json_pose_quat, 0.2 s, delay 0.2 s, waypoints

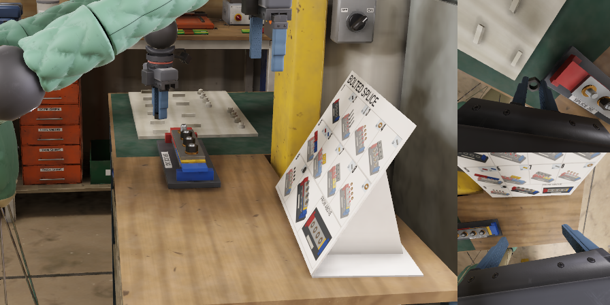R 605 -712 332, 0 0 -100, 0 -100 0, 110. L 532 -119 79, 0 0 -100, 26 -97 0, 23. Camera 164 -1978 581, 27 91 -30, 96 -28 3
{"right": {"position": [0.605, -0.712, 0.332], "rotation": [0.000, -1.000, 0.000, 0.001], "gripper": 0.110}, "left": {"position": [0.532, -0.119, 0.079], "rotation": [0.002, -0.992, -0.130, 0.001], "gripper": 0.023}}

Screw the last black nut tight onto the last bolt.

{"right": {"rotation": [0.000, -1.000, 0.002, 0.002]}, "left": {"position": [0.544, -0.160, 0.093], "rotation": [0.000, -0.958, -0.286, 0.001], "gripper": 0.000}}
